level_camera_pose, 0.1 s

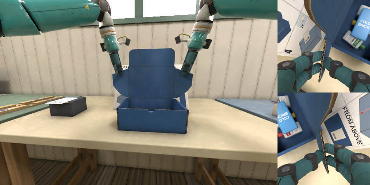R 201 -14 432, -16 94 31, 47 -20 86, 0, tips 0 -6 145, 12 6 146, -12 9 147. L -88 -13 461, 21 94 27, 29 20 -94, 0, tips 0 6 145, 12 -7 146, -12 -9 147. Base. Camera 997, 0 17 98, 100 0 0
R550497358484594531547480586000t500500500i500500500m500500500 L478497365521594527529520406000t500500500i500500500m500500500 B500500500

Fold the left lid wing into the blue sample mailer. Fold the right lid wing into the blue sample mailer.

R549497357488594531559482578000t500525485i500480489m500478489 L479497364517594528543519411000t500476485i500519490m500522488
